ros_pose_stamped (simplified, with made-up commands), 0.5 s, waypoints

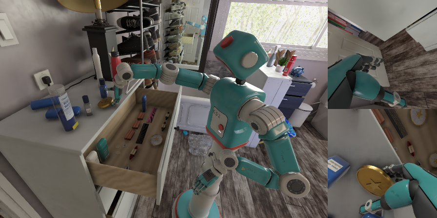R 513 -288 294, 77 -48 -43, -37 23 -90, 63, tips 10 -5 82, 13 68 82, 3 67 83, -8 73 79, -18 67 69. L 229 146 61, 0 0 -100, -100 0 0, 63, tips 10 8 81, 14 -69 82, 3 -70 83, -8 -70 80, -19 -69 68. Camera 528 393 649, -34 -76 -55, -92 38 5
right_pose: {position: {x: 0.5128, y: -0.2881, z: 0.2943}, orientation: {x: -0.412, y: 0.738, z: -0.467, w: 0.260}}
right_gripper: {position: 0.0630}
right_thumb: {thumb_x: 0.0099, thumb_y: -0.0050, thumb_z: 0.0821}
right_index: {index_x: 0.0134, index_y: 0.0684, index_z: 0.0824}
right_middle: {middle_x: 0.0026, middle_y: 0.0674, middle_z: 0.0834}
right_ring: {ring_x: -0.0084, ring_y: 0.0732, ring_z: 0.0788}
right_little: {little_x: -0.0183, little_y: 0.0667, little_z: 0.0687}
left_pose: {position: {x: 0.2293, y: 0.1460, z: 0.0605}, orientation: {x: 0.707, y: -0.707, z: -0.001, w: 0.000}}
left_gripper: {position: 0.0634}
left_thumb: {thumb_x: 0.0100, thumb_y: 0.0076, thumb_z: 0.0813}
left_index: {index_x: 0.0139, index_y: -0.0694, index_z: 0.0821}
left_middle: {middle_x: 0.0027, middle_y: -0.0697, middle_z: 0.0827}
left_ring: {ring_x: -0.0083, ring_y: -0.0702, ring_z: 0.0802}
left_little: {little_x: -0.0186, little_y: -0.0686, little_z: 0.0676}

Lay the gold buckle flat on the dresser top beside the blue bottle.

right_pose: {position: {x: 0.4978, y: -0.2788, z: 0.2946}, orientation: {x: -0.424, y: 0.760, z: -0.431, w: 0.239}}
right_gripper: {position: 0.0634}
right_thumb: {thumb_x: 0.0099, thumb_y: -0.0082, thumb_z: 0.0813}
right_index: {index_x: 0.0138, index_y: 0.0699, index_z: 0.0820}
right_middle: {middle_x: 0.0025, middle_y: 0.0691, middle_z: 0.0831}
right_ring: {ring_x: -0.0085, ring_y: 0.0711, ring_z: 0.0798}
right_little: {little_x: -0.0182, little_y: 0.0681, little_z: 0.0681}
